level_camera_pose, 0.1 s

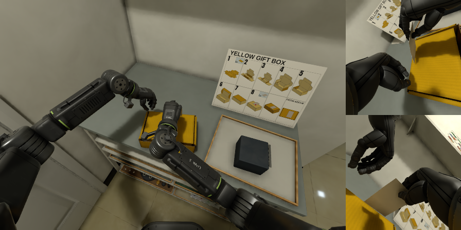R 0 480 417, 22 70 68, 5 -71 70, 0, tips 12 37 102, 20 43 105, 5 44 104, -8 36 47, -18 35 43. L -101 507 447, 0 100 0, -85 0 -53, 7, tips 13 -30 104, 18 -49 105, 3 -49 105, -11 -50 102, -23 -51 92. Base. Camera 1420, 0 78 63, 100 0 0
R500620354522570568505429570000t500500500i500500500m500500500r500500500l500500500 L475627362500600500415500447007t500500500i500500500m500500500r500500500l500500500 B500500500

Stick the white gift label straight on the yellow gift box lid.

R496630350524570568508429570000t506531478i494478486m498478483 Lr500499500
